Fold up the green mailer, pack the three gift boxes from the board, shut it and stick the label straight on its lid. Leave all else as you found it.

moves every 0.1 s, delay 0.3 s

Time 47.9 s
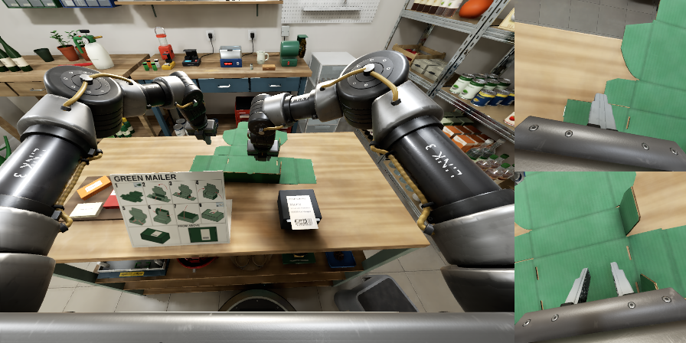C549 R503624382502591542600500494038e548531329 L442621405502595531600500494000e416536329 E500549

R501499499 L500501500
R500499498 L500501500
hold
hold
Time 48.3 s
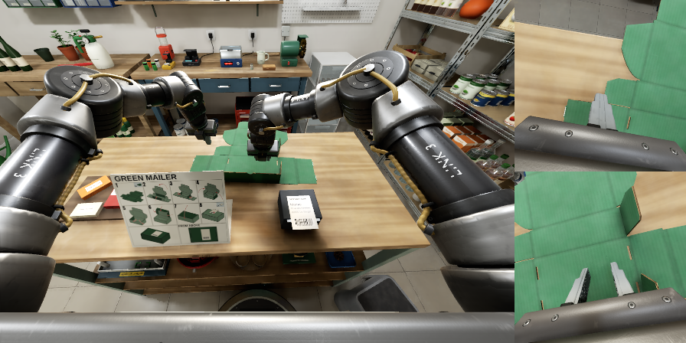C549 R503624382502591542600500494038e548531329 L442621405502595531600500494000e417536329 E500549

hold
R500508500500500500540 L499513500
R499517499500500500540 L498525500
R499520499500500500536 L498529500
R500516500 L500523501
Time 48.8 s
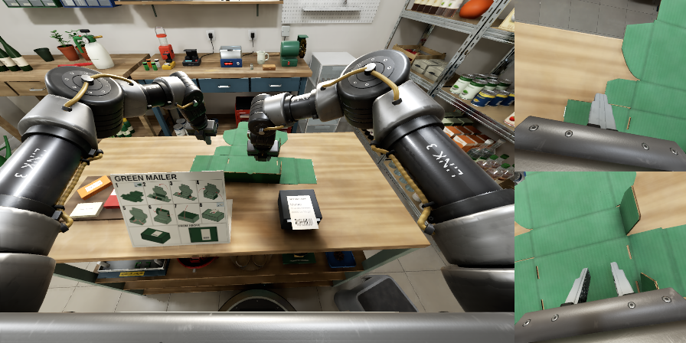C549 R503624382502591542600500494038e548530329 L442621405502595531600500494000e417536329 E500549

R500512500 L501517499
R500509499 L502512498
R500507499e503509501 L504506499
R500508499e504513502 L505504500
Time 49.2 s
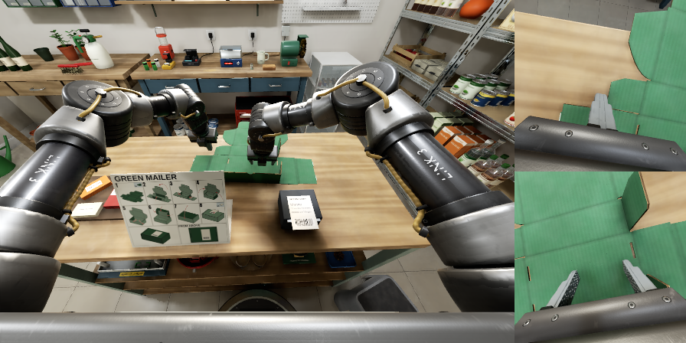C549 R502630382502591542600500494078e548535329 L442630405502595531600500494000e418543330 E500549

R501510500e502510501 L507502500
R501512501e499510501 L507500500
R501513501 L505499500
L505497500500500500500
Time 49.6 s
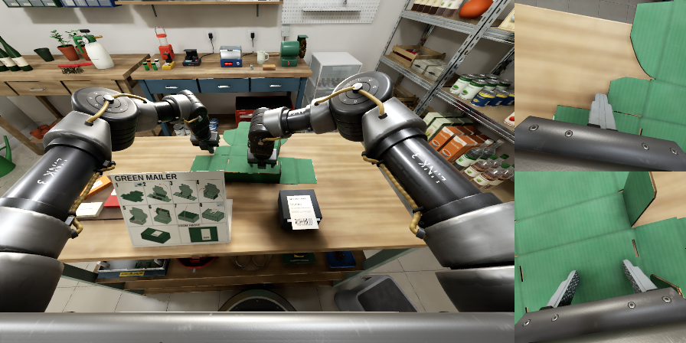C549 R502634382503591542600500494079e548539330 L443635405502595531600500494000e419546331 E500549

L506489500
R501513501 L509481500501501499500
L514478500
L519480500501501498500
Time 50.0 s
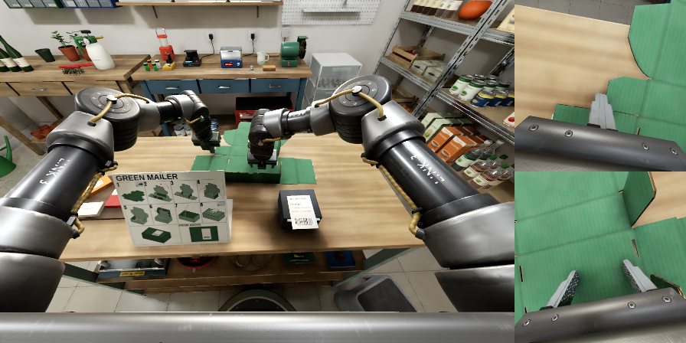C549 R503634382503590543600500494079e548540331 L444634406501595532600501495000e420546332 E500549

L524484500500500495500
L529489500500500492500
L535499500499501489500
L537507501498501486500
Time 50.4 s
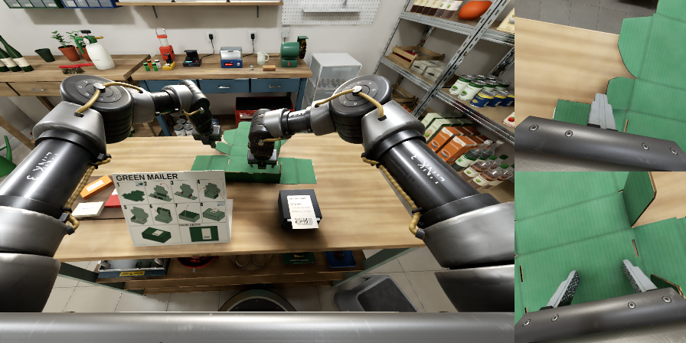C549 R503634382503590543600500494079e549540331 L447626406501594534600501495000e420539331 E500549

L536511502498500483500
L532515501499500482500
L528520501499500482500
L523524501499500484500
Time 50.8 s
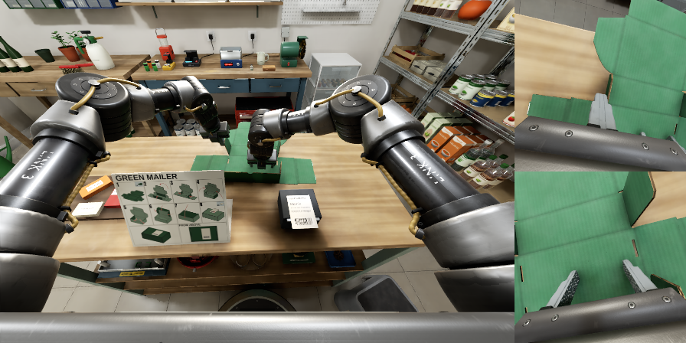C549 R502634382502590543600500494079e548540331 L460622405515593534599486495000e419540331 E500549

R501513501 L513519501499500490500
L505511502
hold
hold
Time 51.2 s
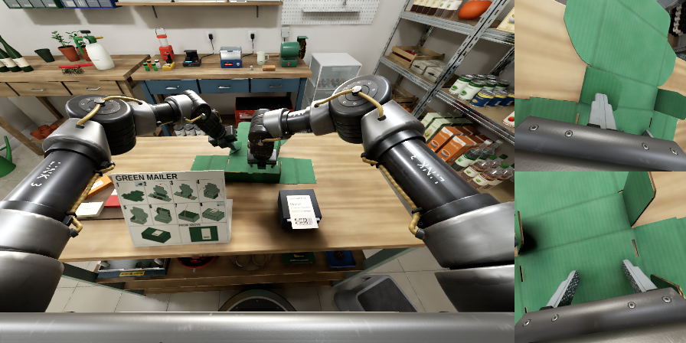C549 R502634382502590543600500494079e548540331 L472630404537587532593463495000e416550331 E500549

hold
L499484503e497485501
L496465504e492472500
L490455504500500499500
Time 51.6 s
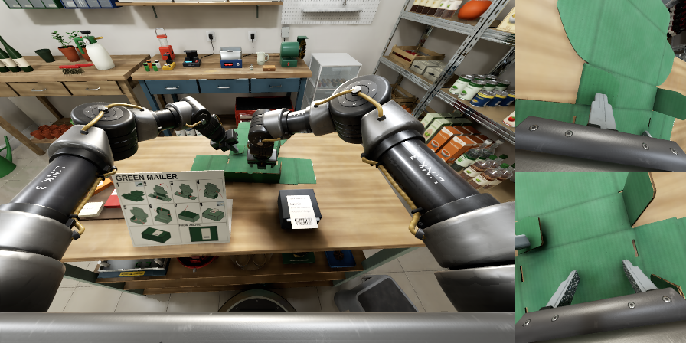C549 R502634382502590543600500494079e548540331 L473632404539586532591460495000e415552331 E500549

L485461504500500501535
L485475509501500509500
L487489514502500518500
L491500518505499526500
